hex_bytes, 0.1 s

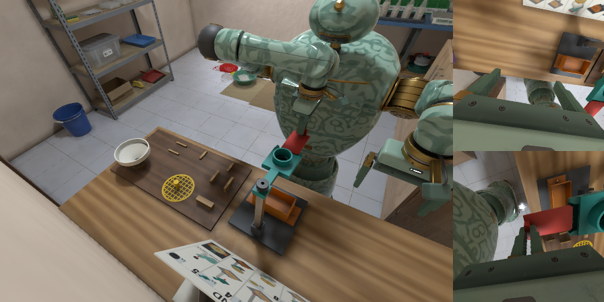R 203 455 512, -1 100 -1, -58 -2 -81, 9. L 315 418 249, 0 100 0, -80 0 60, 110. Base. Camera 719, -5 72 69, 100 7 0

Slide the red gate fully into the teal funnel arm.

8018257F8800800800FFF800800800800800800000800800800
